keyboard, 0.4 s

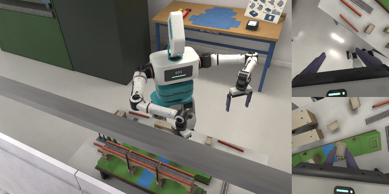R 125 1310 1058, 1 100 1, 59 0 -81, 37. L 522 1223 1284, 0 100 0, -97 0 -23, 128. Base. Camera 1444, -5 64 76, 100 8 0

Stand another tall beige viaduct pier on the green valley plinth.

R> a17 f18 s36 q20 x6
